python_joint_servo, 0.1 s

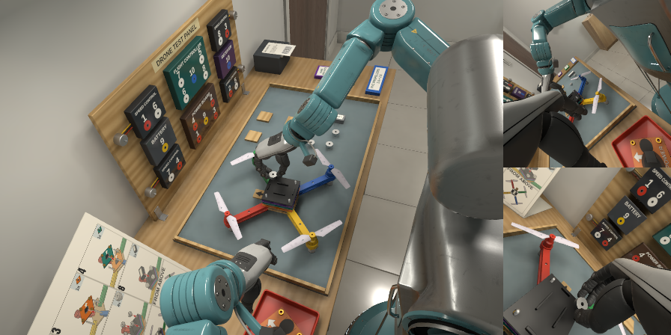R joints 127 38 -115 124 61 -63 83, 520 -113 100, -1 -1 -100, 97 22 -1, 14, tips 14 32 124, 23 62 125, 6 60 124. L joints 131 71 -100 128 123 -63 -32, 395 194 183, 0 0 -100, -8 100 0, 96, tips 15 12 123, 21 -104 125, 4 -106 125. Torso joints 168. Base. Camera 234 378 778, 38 -54 -75, -88 -47 -11
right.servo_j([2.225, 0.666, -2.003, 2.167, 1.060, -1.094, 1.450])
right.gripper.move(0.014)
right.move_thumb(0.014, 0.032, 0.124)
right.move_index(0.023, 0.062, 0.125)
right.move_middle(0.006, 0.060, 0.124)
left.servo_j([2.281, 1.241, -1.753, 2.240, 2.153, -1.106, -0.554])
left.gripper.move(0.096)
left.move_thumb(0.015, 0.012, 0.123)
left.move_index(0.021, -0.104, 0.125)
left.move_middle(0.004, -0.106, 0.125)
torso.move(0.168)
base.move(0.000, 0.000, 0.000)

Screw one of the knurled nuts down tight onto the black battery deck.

right.servo_j([2.183, 0.480, -1.963, 2.107, 1.110, -1.444, 1.979])
right.gripper.move(0.000)
right.move_thumb(0.017, 0.042, 0.121)
right.move_index(0.023, 0.056, 0.124)
right.move_middle(0.006, 0.057, 0.123)
left.servo_j([2.267, 1.240, -1.762, 2.239, 2.143, -1.096, -0.562])
left.move_index(0.021, -0.105, 0.124)
left.move_middle(0.004, -0.105, 0.125)
torso.move(0.172)
